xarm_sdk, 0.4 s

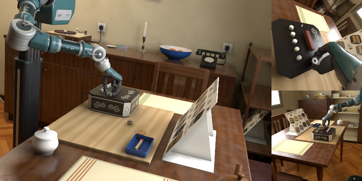R 486 -88 876, 0 -1 -100, 60 80 -1, 16, tips 14 28 124, 24 60 127, 7 58 126, -10 41 56, -22 41 51. Base. Camera 1114 -1374 1321, -35 89 -28, 91 40 13
arm.set_servo_cartesian([485.8, -88.4, 876.0, -179.4, 0.1, 143.1])
arm.set_gripper_position(142)
arm.move_thumb(14.2, 27.7, 124.2)
arm.move_index(24.0, 59.7, 126.6)
arm.move_middle(6.9, 57.9, 125.7)
arm.move_ring(-10.1, 41.4, 56.4)
arm.move_little(-21.6, 41.2, 51.0)
base.move(0.0, 0.0, 0.0)

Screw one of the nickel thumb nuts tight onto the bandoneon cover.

arm.set_servo_cartesian([483.6, -90.6, 875.8, -180.1, 0.6, 95.9])
arm.set_gripper_position(14)
arm.move_thumb(19.3, 45.8, 119.1)
arm.move_index(21.4, 46.5, 122.0)
arm.move_middle(6.0, 48.1, 121.2)
arm.move_ring(-10.0, 42.9, 55.8)
arm.move_little(-21.2, 41.3, 50.8)
base.move(0.0, -0.1, 0.0)
